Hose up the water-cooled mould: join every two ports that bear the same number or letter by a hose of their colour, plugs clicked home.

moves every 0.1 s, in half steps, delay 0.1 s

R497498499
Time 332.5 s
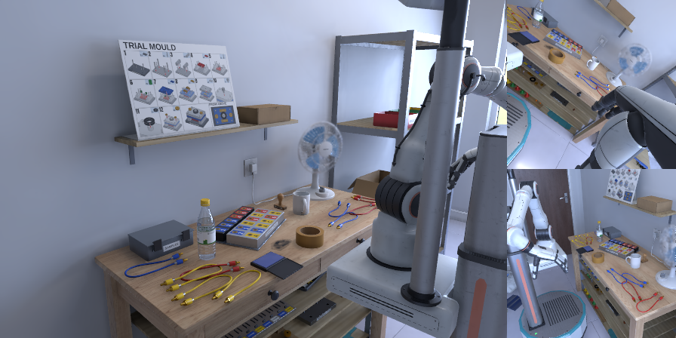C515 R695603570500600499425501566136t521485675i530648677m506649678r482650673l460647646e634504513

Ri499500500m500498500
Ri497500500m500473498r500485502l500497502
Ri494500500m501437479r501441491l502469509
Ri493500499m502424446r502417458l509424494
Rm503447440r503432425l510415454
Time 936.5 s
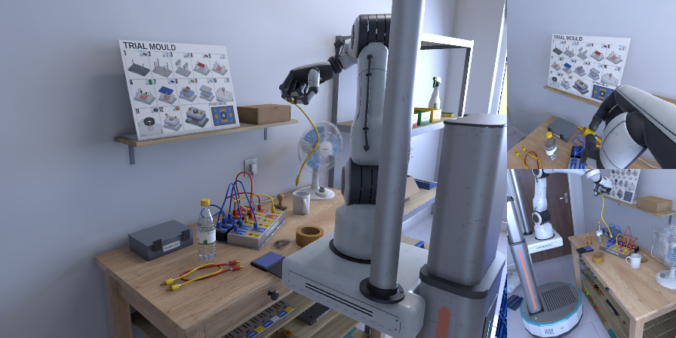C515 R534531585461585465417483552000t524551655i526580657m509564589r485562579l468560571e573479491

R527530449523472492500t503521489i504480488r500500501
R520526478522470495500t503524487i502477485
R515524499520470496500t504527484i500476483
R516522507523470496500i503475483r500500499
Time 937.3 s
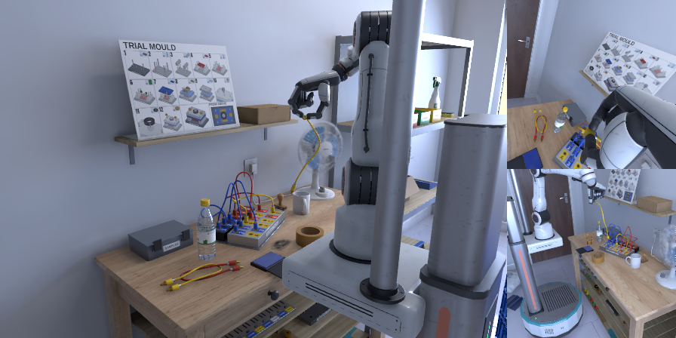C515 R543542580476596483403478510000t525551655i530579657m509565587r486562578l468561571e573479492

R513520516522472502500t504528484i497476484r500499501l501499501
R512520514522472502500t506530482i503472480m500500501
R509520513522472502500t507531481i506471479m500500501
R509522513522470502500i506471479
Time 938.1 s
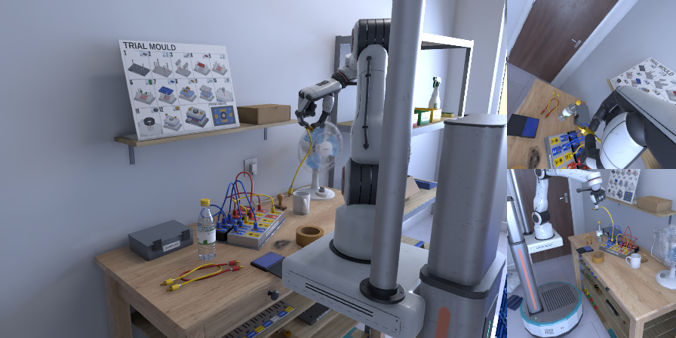C515 R548552588475597505411479459000t525551655i526579657m509564589r486561579l468560572e575482502

R510524501519470506500
R512524500518470508500
R511524499516470509500
R510526497516470509500
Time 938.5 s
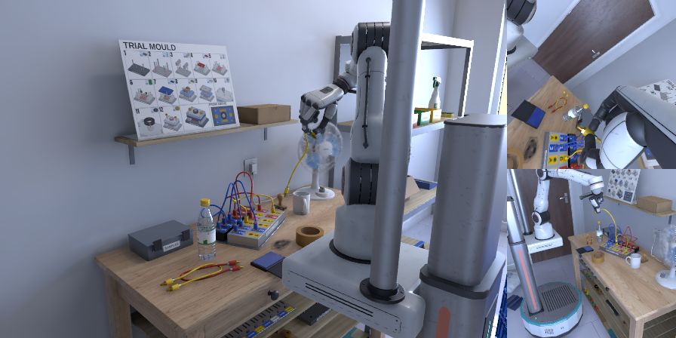C515 R550558589468594512425482437000t525551655i526579657m509564589r486561579l468560572e576484506

R508526493516468509500
R507526492516468509500
R505526493515470510500
R503526494515468510500
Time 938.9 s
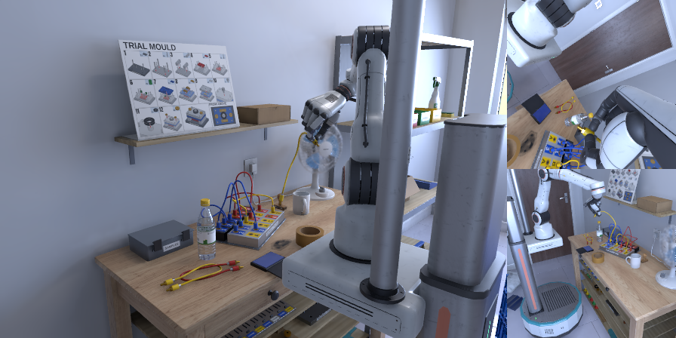C515 R552563588457589515444486419000t525551655i526579657m509564589r486561579l468560572e576486510

R501526493513468511500
R499526494513468511500
R494530494512468509500
R491532496512466509500
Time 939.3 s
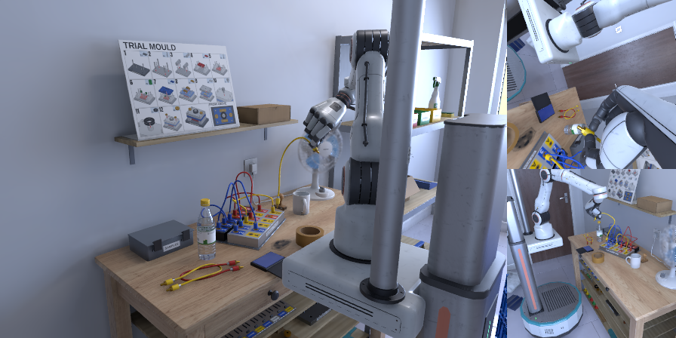C515 R551569587445583512466491406000t525551655i526579657m509564589r486561579l468560572e577488514

R486534499511466508500
R484536500510466506500
R480538502507466505500
R479538503507466505500
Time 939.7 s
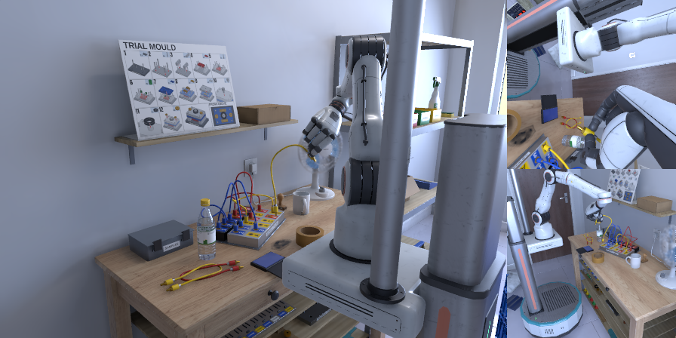C515 R548577586438578503492498400000t525551655i526579657m509564589r486561579l468560572e575491520

R478538501507466505500
R478538501507466505500
R478538501506464506500
R477536499506466506500
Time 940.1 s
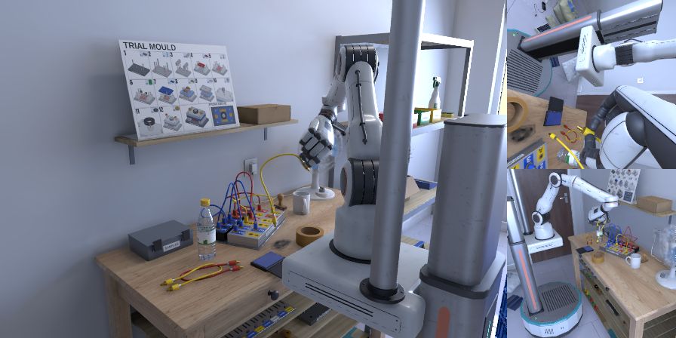C515 R544585586435575489520503402000t525551655i526579657m509564589r486561579l468560572e572496528

R478530498504470507500
R484522495504474507500
R491512496
R496500497503496501500
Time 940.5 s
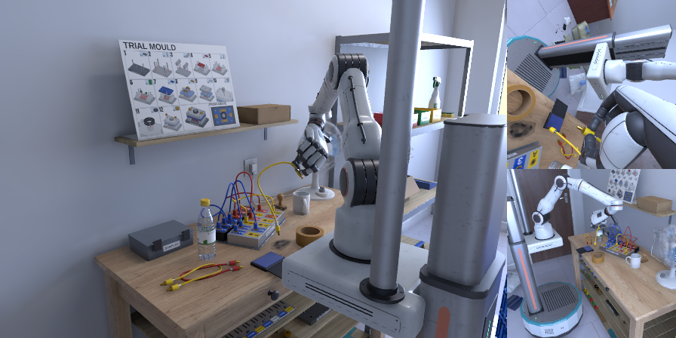C515 R539592586435572475542507410000t525551655i526579657m509564589r486561579l468560572e567501534

R501496497
R501498497
hold
hold
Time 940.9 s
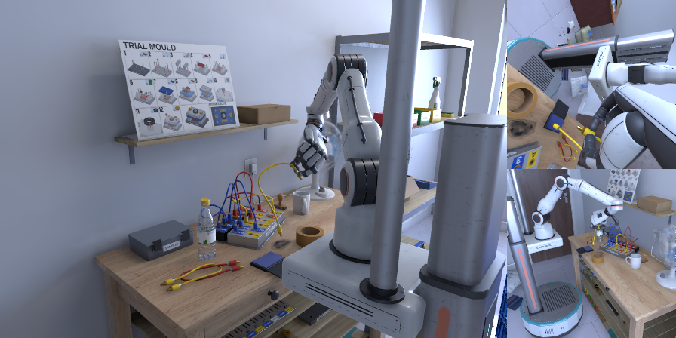C515 R539593586435572475544508411000t525551655i526579657m509564589r486561579l468560572e567501534

hold
hold
hold
hold
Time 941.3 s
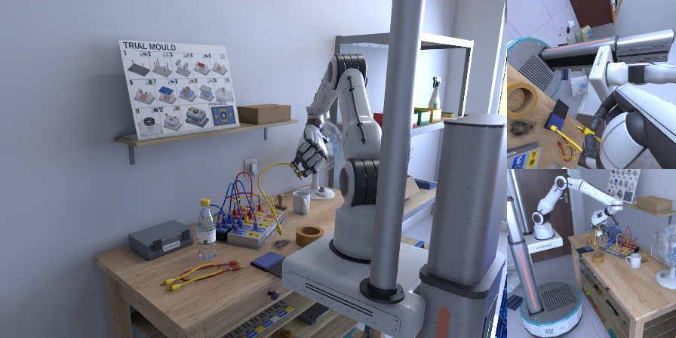C515 R539593586435572475544508411000t525551655i526579657m509564589r486561579l468560572e567501534

hold
hold
hold
hold
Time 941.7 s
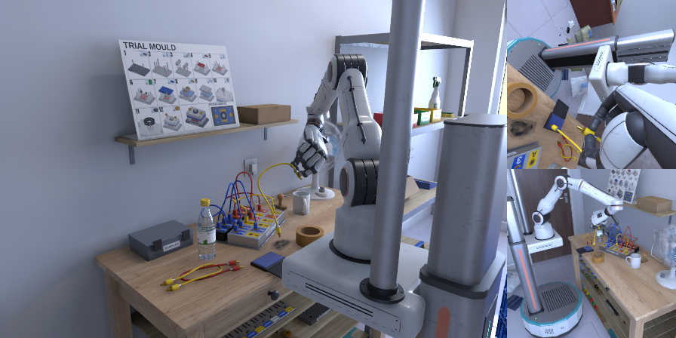C515 R539593586435572475544508411000t525551655i526579657m509564589r486561579l468560572e567501534

hold
hold
hold
hold
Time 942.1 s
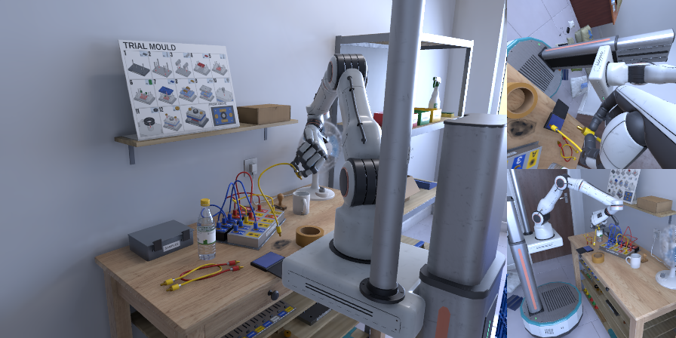C515 R539593586435572475544508411000t525551655i526579657m509564589r486561579l468560572e567501534

Rt504532480
hold
hold
hold
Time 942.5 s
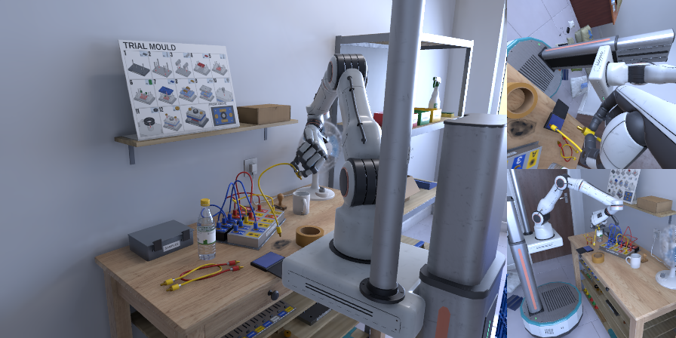C515 R539593586435572475544508411000t525551655i526579657m509564589r486561579l468560572e567501534

hold
hold
hold
hold
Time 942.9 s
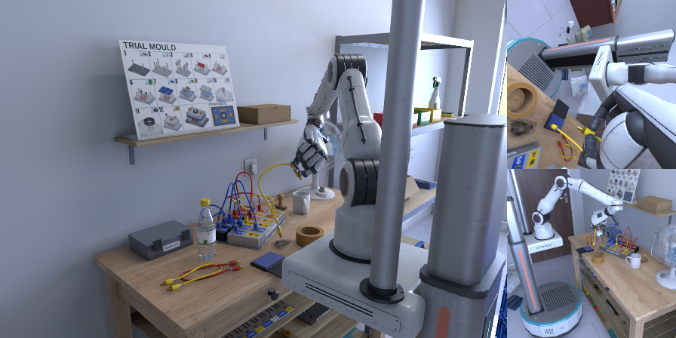C515 R539593586435572475544508411000t525551655i526579657m509564589r486561579l468560572e567501534

hold
hold
hold
hold
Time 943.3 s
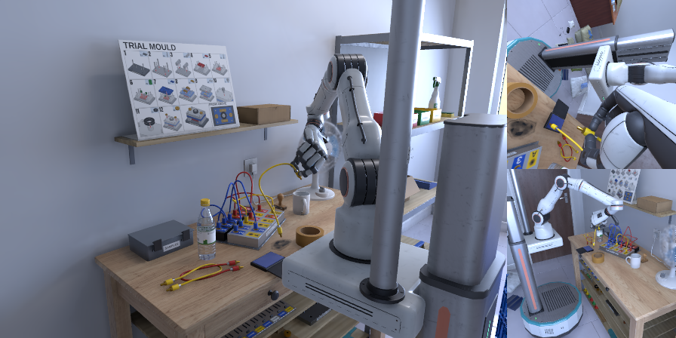C515 R539593586435572475544508411000t525551655i526579657m509564589r486561579l468560572e567501534

hold
hold
hold
hold
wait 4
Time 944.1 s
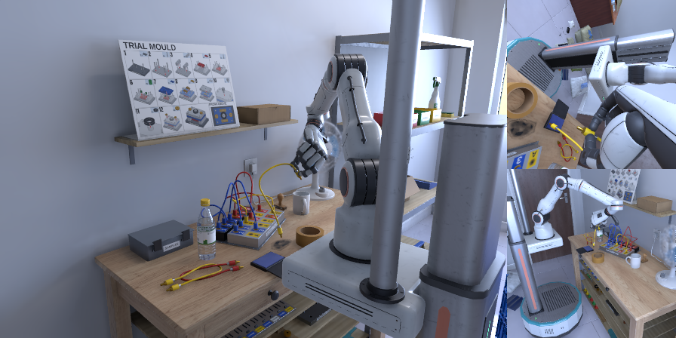C515 R539593586435572475544508411000t525551655i526579657m509564589r486561579l468560572e567501534

hold
hold
hold
hold
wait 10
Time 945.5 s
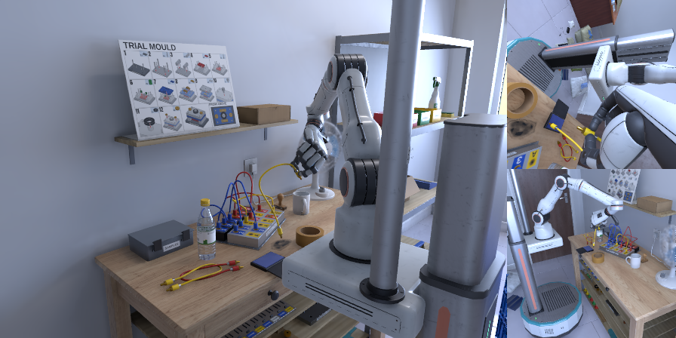C515 R539593586435572475544508411000t525551655i526579657m509564589r486561579l468560572e567501534

hold
hold
hold
hold
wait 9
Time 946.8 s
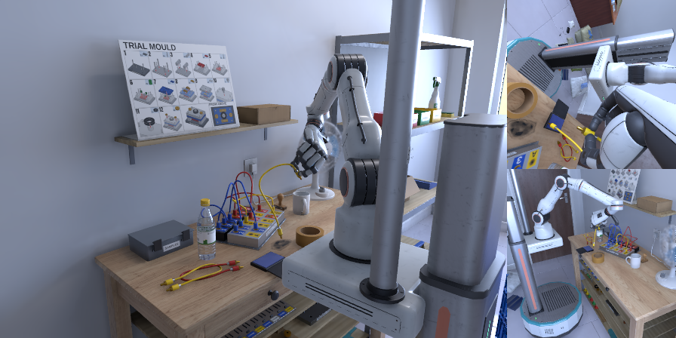C515 R539593586435572475544508411000t525551655i526579657m509564589r486561579l468560572e567501534

hold
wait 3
R502514504
R506530511
R511544519
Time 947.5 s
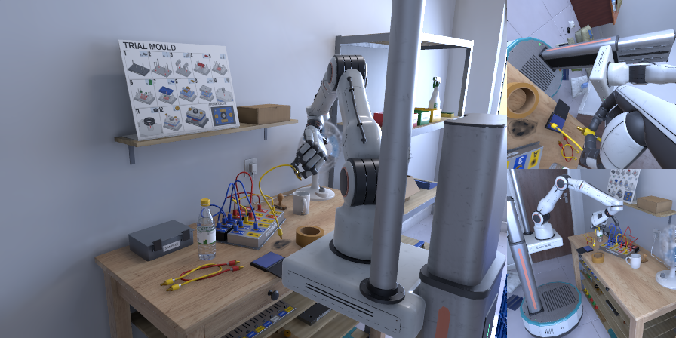C515 R539595587435572475544508411000t525551655i526579657m509564589r486561579l468560572e567502535

R511550524
R501558518
R487564509
R465558508
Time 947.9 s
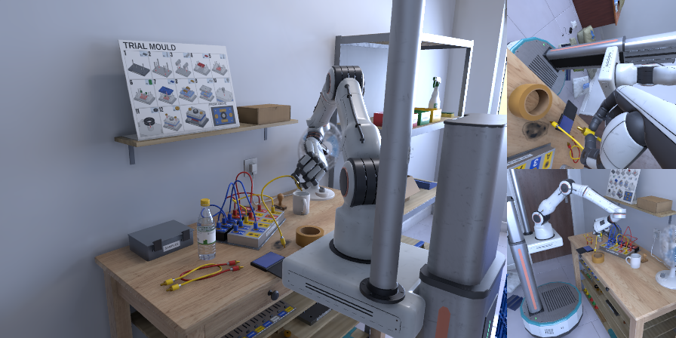C515 R539609591435571474544508411000t525551655i526579657m509564589r486561579l468560572e567511543

R450548509
R441540512
R437534514
R435532515
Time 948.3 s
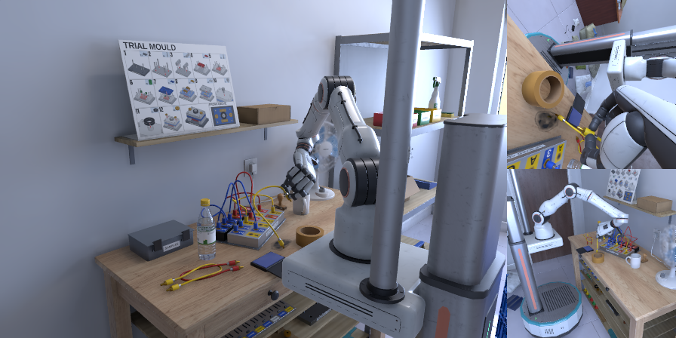C515 R529618594435571474544508411000t525551655i526579657m509564589r486561579l468560572e563517547

R435530515
R437530514
R437530514
R439534513
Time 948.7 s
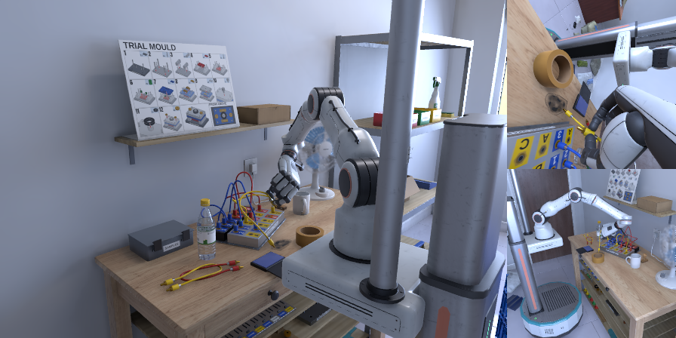C515 R514626598436572474545507411000t525551655i526579657m509564589r486561579l468560572e556525551

R441538514
R451540511
R461540508
R472536506
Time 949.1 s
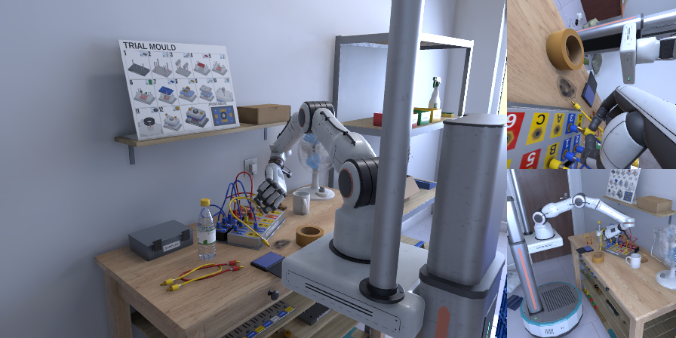C515 R502635601436572474545507411000t525551655i526579657m509564589r486561579l468560572e549536554

R484532504
R492528502
R496522500t505530481i506473481
R499512498t504526484i505476484m500501498r499501498l500501499
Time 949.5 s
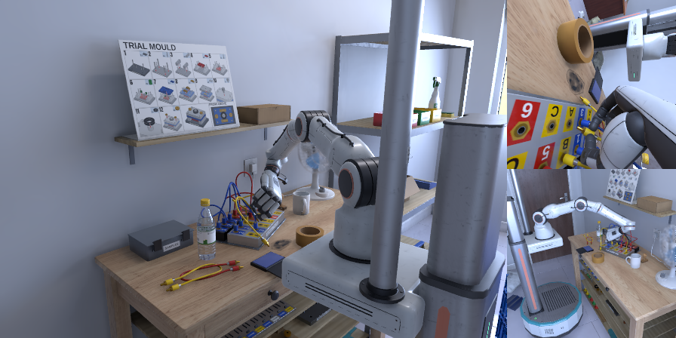C515 R499642602435572474544508411000t524551655i526579657m509564589r486561579l468560572e547544556

Rt503522487i504480487m500501497r499501497l500501498
Rt503518490i503484490m500501497r500501497
Rt503515492i502486492m500500499r500501499l501500500
Rm500500502r500500501l501499501
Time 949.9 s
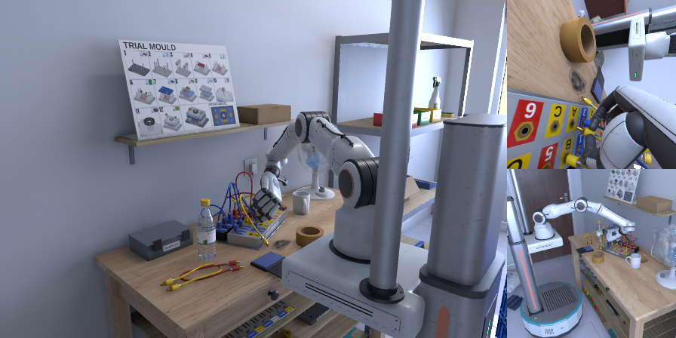C515 R499643602435572475544508411000t524551655i526579657m509565586r486562577l468561570e547545556

hold
R499498498498500501500
R503500501496502505500
R506502503490504508500m500499501r500500501l501500501
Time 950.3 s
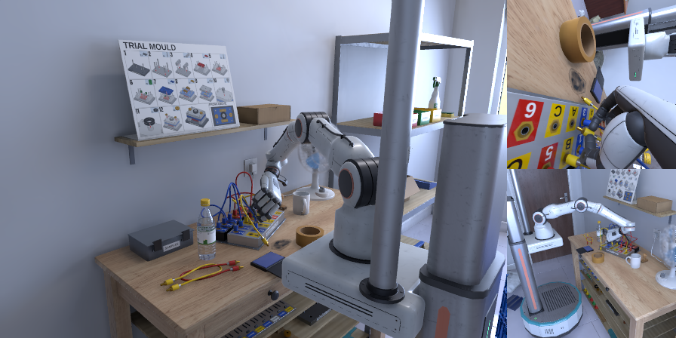C515 R499643602435571474544508410000t525550655i526579657m509565588r486562578l468560571e547545557

R509502504489504509500
R509504504490502508500t503518491i503485491l501500501
R505506502t503517491
R504508500t503519490i503483490
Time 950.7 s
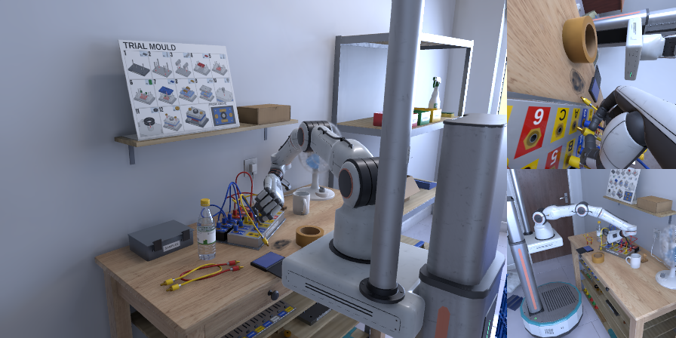C515 R500644603430566471542504409000t525550655i527579657m509564589r486562579l468560572e549552559

R504510500t503516492i502486492
R505508502
R507504501
R508500502t503519490i502483490
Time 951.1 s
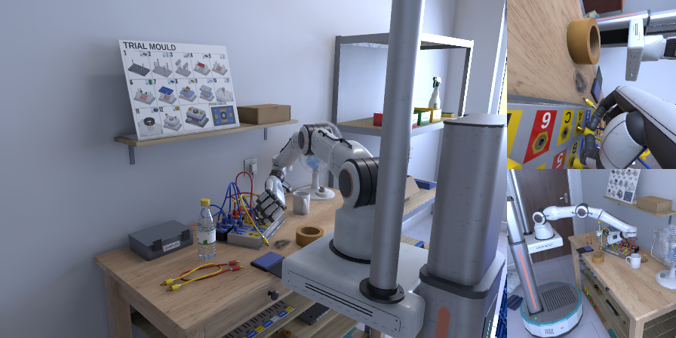C515 R501646603430565471542504409000t525551655i528579657m509564589r486562579l468560572e550555559

R512500505t503522488i502480488
R513500507t504524486i501477484
R511500508501500502500t506525485i501473480
R510500506t508528483i505470478
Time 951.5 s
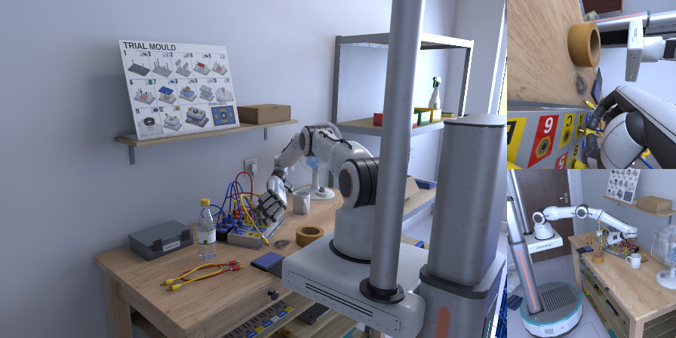C515 R503646605430565471541504409000t522552655i526581659m509564589r486562579l468560572e551557560

R512502505t509530482i507469477
R512502505
hold
R505502502
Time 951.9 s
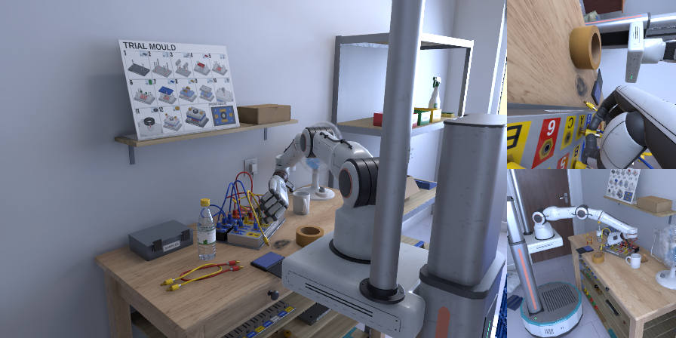C515 R505646605430565471541504409000t524552655i525581658m509564589r486562579l468560572e552558560

hold
hold
Rt505532480i508468477
hold
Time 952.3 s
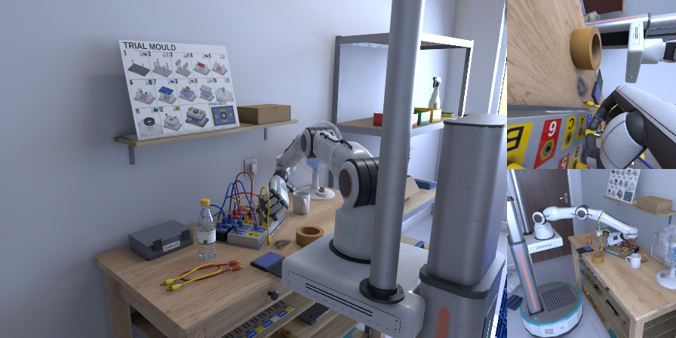C515 R505646606430565471541504409000t525552655i525581658m509564589r486562579l468560572e552558560

hold
hold
hold
hold
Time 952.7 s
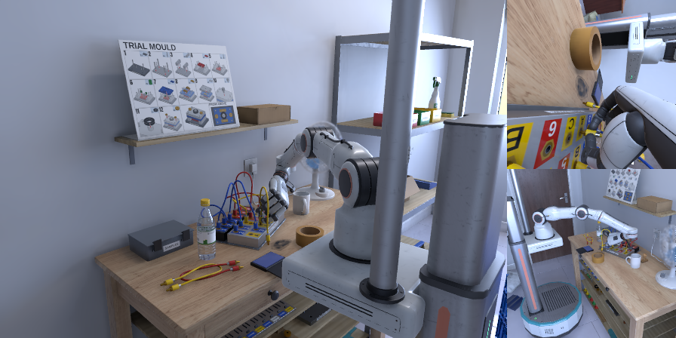C515 R505646606430565471541504409000t524552655i525581658m509564589r486562579l468560572e552558560

hold
hold
hold
hold
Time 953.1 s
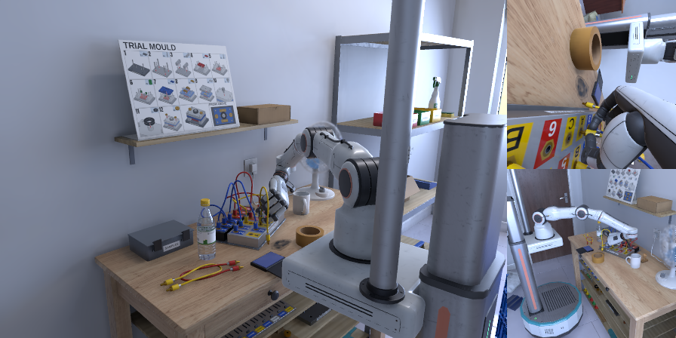C515 R505646606430565471541504409000t524552655i525581658m509564589r486562579l468560572e552558560

hold
hold
R502502499
R502504499
R502508499
